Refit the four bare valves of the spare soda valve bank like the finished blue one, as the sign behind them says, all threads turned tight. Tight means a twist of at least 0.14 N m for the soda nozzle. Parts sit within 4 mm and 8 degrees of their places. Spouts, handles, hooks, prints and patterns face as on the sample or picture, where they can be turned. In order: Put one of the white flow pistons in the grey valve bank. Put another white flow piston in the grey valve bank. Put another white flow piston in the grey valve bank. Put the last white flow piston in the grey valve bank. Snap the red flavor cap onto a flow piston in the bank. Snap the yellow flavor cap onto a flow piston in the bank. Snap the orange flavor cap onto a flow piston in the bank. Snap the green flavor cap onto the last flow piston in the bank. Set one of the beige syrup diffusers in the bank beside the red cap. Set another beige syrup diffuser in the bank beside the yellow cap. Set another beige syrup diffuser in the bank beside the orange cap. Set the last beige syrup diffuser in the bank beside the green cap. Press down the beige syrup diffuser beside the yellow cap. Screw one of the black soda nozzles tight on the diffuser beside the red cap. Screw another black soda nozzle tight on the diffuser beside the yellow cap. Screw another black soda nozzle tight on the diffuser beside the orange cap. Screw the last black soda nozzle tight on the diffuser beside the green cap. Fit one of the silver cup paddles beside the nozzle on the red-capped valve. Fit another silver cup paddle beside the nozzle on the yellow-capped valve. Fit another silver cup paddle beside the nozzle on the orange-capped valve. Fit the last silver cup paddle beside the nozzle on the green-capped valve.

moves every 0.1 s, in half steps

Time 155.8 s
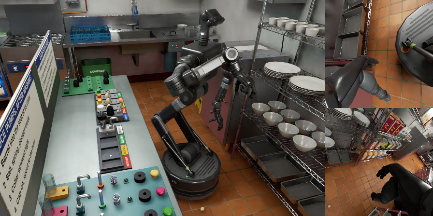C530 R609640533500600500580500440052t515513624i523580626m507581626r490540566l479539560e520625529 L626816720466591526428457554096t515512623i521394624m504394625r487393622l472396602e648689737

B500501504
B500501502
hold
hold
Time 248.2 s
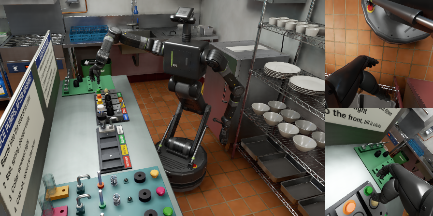C530 R390668633500600500431500572051t515514624i524580625m507580626r490540566l479540559e416604693 L641818684537568563535427559096t515512623i521394624m504394625r487393622l472396602e642690660

R430504587500464500500
R432506586500464500500e494556614
R432508586500464500500e502570615
R430510587502464501500e512570609
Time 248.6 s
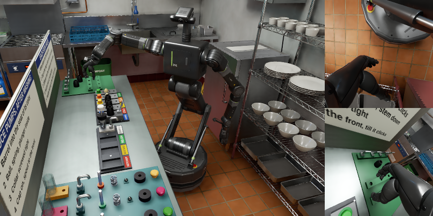C530 R373669654501600499413501549051t515514624i524580625m507580626r490540566l479540559e415615718 L641818684537568563535427559096t515512623i521394624m504394625r487393622l472396602e642690660

R430508587502464501500
R430508587502462501500
R432510586500462500500
R432514586499464502500
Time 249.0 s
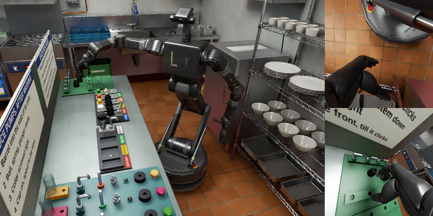C530 R360671671501600500404501527051t515514624i524580625m507580626r490540566l479540559e420627736 L641818684537568563535427559096t515512623i521394624m504394625r487393622l472396602e642690660

R432516586499464502500
R435516580500464500500
R440518574500464500500
R454522558501466503500
